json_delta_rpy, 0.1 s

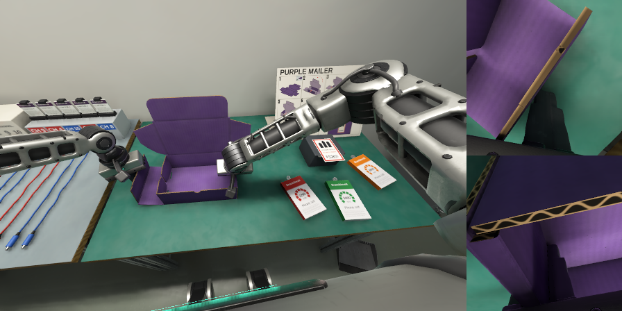R 448 -65 22, 40 -4 -91, 7 100 -1, 10. L 453 273 30, -2 -7 -100, -28 96 -7, 0. Base. Head -9 50. Camera 114 -11 521, 64 -10 -76, -15 -99 0

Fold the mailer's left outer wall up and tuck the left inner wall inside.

{"right": {"grip": 0.08}, "left": {"position": {"x": -0.5, "y": -4.4, "z": 6.1}, "rotation": {"roll": -3.8, "pitch": 0.3, "yaw": 0.0}}}
